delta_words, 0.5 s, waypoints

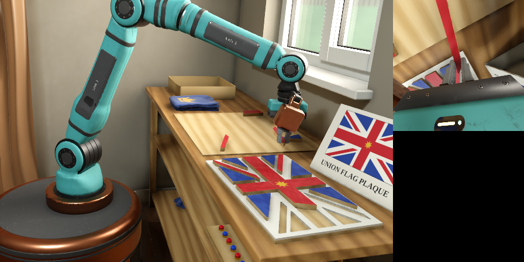R 291 381 1180, 0 100 1, 100 0 2, 14. Camera 1202, 2 30 95, 100 -5 0

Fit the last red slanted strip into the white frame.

R right 53 near 205 ccw 24 close 14
